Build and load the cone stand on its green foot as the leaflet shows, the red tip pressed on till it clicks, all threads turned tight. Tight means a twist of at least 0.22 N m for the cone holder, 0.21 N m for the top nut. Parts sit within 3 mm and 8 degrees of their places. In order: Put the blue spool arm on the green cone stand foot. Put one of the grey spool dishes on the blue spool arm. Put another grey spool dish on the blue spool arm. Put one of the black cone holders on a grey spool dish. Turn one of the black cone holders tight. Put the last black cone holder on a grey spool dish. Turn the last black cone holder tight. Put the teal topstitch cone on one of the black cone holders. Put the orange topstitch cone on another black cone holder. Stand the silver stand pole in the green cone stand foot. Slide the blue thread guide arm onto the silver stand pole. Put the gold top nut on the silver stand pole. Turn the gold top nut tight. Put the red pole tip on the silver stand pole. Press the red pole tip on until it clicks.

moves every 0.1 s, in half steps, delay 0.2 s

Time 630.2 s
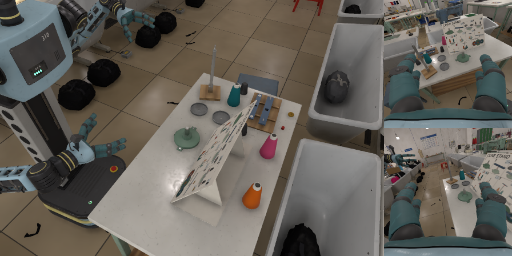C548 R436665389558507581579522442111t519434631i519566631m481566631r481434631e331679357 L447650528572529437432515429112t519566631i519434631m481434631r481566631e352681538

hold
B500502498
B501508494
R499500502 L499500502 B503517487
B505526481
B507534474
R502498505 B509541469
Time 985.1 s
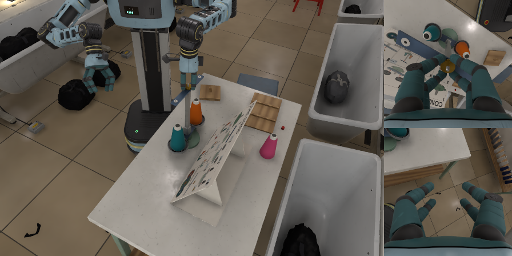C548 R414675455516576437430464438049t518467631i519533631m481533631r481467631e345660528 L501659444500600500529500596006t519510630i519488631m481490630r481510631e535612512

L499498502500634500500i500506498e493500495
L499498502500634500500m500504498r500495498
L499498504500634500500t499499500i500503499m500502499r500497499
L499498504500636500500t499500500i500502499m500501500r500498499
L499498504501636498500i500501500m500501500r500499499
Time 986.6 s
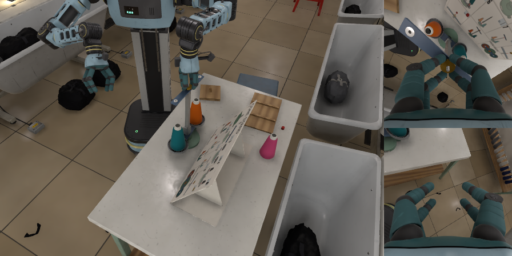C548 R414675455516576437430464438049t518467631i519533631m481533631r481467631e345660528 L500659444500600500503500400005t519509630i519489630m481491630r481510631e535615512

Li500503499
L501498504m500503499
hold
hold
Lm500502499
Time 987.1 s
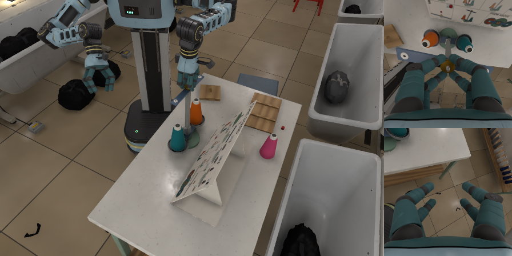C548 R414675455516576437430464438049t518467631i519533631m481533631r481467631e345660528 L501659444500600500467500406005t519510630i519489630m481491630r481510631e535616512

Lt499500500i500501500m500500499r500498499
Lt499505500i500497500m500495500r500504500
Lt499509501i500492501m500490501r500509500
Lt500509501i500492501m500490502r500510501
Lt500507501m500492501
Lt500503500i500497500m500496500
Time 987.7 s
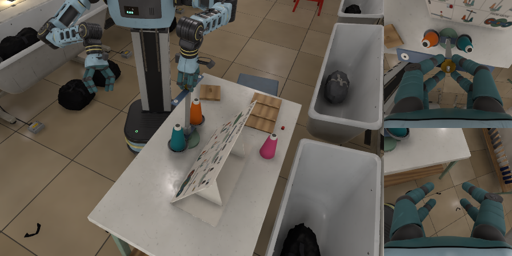C548 R414675455516576437430464438049t518467631i519533631m481533631r481467631e345660528 L501659444500600500467500406020t519518631i519482631m481482631r481518631e535616512

Li500498500
Lr500501500
L499496502500492500500e494492498
L499492502500478500500
L499490502500446500500
L499492502500412500500
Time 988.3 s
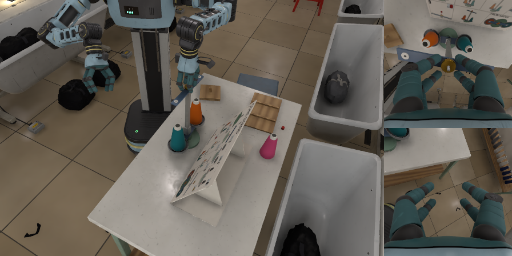C548 R414675455516576437430464438049t518467631i519533631m481533631r481467631e345660528 L500658444500600500473500404024t519520631i519480631m481480631r481520631e535615512

L501496503500386500500
L501498503500374500500e496494499
L501500504500370500500
L499498504500370500500
L499498504500370500500
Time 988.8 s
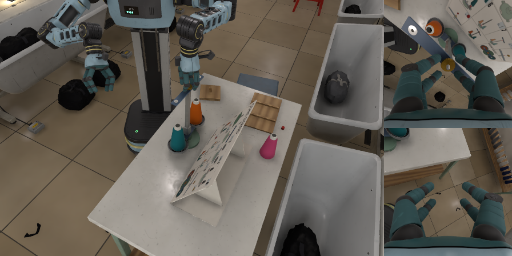C548 R414675455516576437430464438049t518467631i519533631m481533631r481467631e345660528 L501658444500600500553500415024t519520631i519480631m481480631r481520631e535614512

L499498502500370500500e494498498
L499500502500370500500
L499500502500368500500
L499498502500370500500e492490497
L499498502500370500500
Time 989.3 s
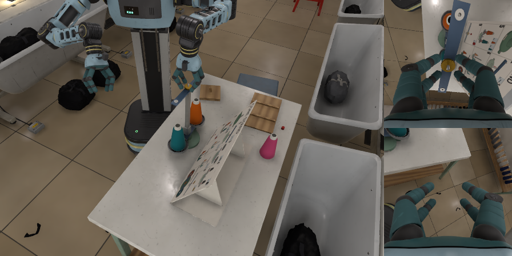C548 R414675455516576437430464438049t518467631i519533631m481533631r481467631e345660528 L500658444500600500600500493024t519520631i519480631m481480631r481520631e535613512

L501498503500370500500
L501498504500370500500
L501498504500370500500
L499498504499370502500e498498499
L499498502499368502500
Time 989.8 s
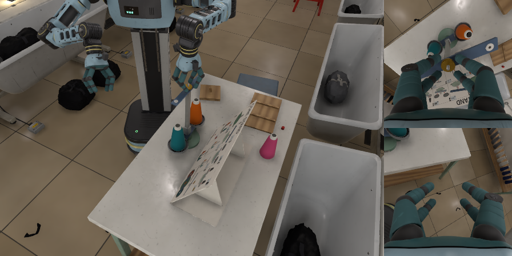C548 R414675455516576437430464438049t518467631i519533631m481533631r481467631e345660528 L501658444500600500564499577024t519520631i519480631m481480631r481520631e534612512

L499498502500368500500
L501498503500370500500e494492498
L499500502500370500500
L499500504498370499500
L499500504500370500500
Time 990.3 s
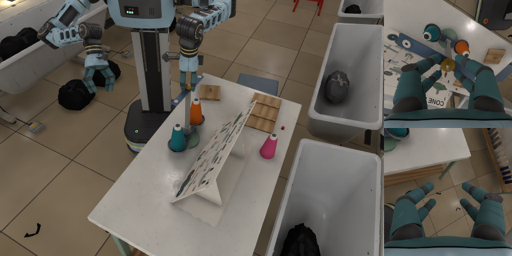C548 R414675455516576437430464438049t518467631i519533631m481533631r481467631e345660528 L501658444500600500484500599024t519520631i519480631m481480631r481520631e534611512

L499502504500390500500e497496501
L501506503500418500500
L499508502498452499500
L501504503
hold
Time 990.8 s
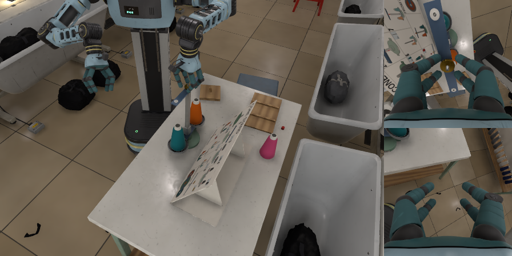C548 R414675455516576437430464438049t518467631i519533631m481533631r481467631e345660528 L500659444500600500422500563024t519520631i519480631m481480631r481520631e534611512

hold
hold
Lt500495500i500505500m500504500r500494500
hold
Lt500495500i500505500m500504500r500494500
Lt500495500i500505500m500504500r500495500
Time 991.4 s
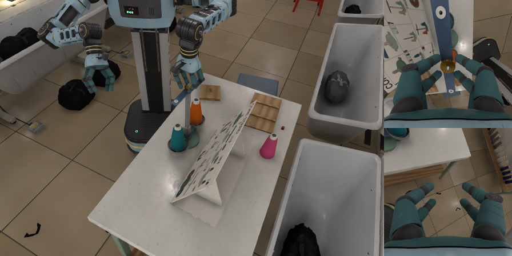C548 R414675455516576437430464438049t518467631i519533631m481533631r481467631e345660528 L501659444500600500421500561020t519518631i519482631m481481631r481518631e534611513

Lt500496500i500505500m500504500r500496500
Lt500497500m500504500
Lt500498499i500503498m500503499r500496498
Lt500495498i500508497m500507498r500491497
L499498504500512500500m500506498r500492497
